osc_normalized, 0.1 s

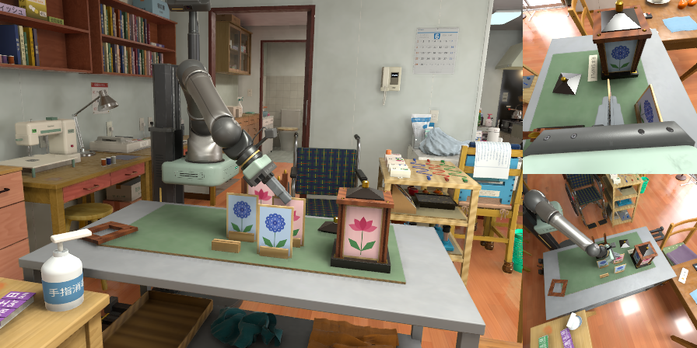R 491 -587 132, 71 0 -71, 0 -100 0, 2. Base. Camera 660 -1552 395, -23 95 -20, 97 24 2

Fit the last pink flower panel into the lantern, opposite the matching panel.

[-0.005, 0.008, 0.095, 0.000, 0.000, 0.000, 1.00, 0.000, 0.000, 0.000]
